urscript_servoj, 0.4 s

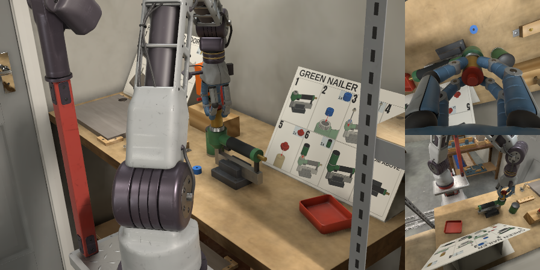R joints -40 26 98 0 56 -32, 715 364 179, 0 1 -100, 31 95 0, 13, tips 19 -14 146, 18 15 146, -18 13 146, -18 -13 145. Torso joints 386. Camera -124 -750 744, 53 74 -41, 80 -60 -6
servoj([-0.7059, 0.4605, 1.7038, 0.0065, 0.9757, -0.5546])
rq_move(228)
set_thumb([0.019, -0.014, 0.146])
set_index([0.018, 0.015, 0.146])
set_middle([-0.018, 0.013, 0.146])
set_ring([-0.018, -0.013, 0.145])
set_torso([0.386])

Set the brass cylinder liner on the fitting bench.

servoj([-0.7070, 0.4020, 1.6626, 0.0061, 1.0745, -0.5527])
rq_move(255)
set_thumb([0.019, -0.006, 0.143])
set_index([0.018, 0.002, 0.142])
set_middle([-0.018, 0.002, 0.142])
set_ring([-0.018, -0.003, 0.142])
